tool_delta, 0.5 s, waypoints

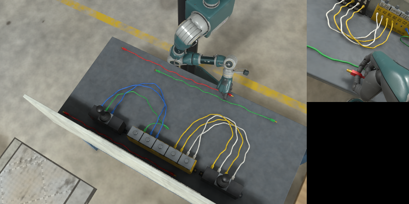R 305 1740 746, 23 97 -12, -53 2 -85, 1, tips 18 36 106, 18 58 108, 7 44 63, -10 42 56, -22 42 51. Base. Camera 1760, -8 92 38, 100 9 0

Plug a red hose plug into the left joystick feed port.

R513571440493500517499t502521486i505478485m500500500r500500500l500500500 B500500500
